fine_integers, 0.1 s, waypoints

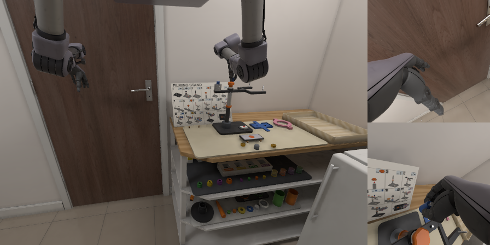R 510 -451 318, 0 0 -100, 71 -70 0, 15, tips 15 30 124, 22 59 125, 5 59 125, -12 43 55, -28 40 51. L 593 424 273, 0 0 -100, -100 0 0, 96, tips 15 12 123, 26 -105 124, 5 -106 125, -16 -106 122, -40 -102 103. Base. Camera -480 37 471, 91 -17 -38, -19 -98 1
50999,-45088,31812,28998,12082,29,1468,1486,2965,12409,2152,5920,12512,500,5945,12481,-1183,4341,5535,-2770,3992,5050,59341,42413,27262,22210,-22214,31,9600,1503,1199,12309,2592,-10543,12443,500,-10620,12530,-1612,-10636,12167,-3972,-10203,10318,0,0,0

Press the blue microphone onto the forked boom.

45826,-47247,33238,29008,12141,-31,86,1686,4363,12009,2052,5219,12312,500,5244,12180,-1164,4350,5537,-2747,4000,5043,59206,42451,27195,22214,-22215,7,9600,1500,1196,12309,2592,-10541,12444,500,-10617,12531,-1612,-10635,12167,-3972,-10202,10319,2,-2,-6
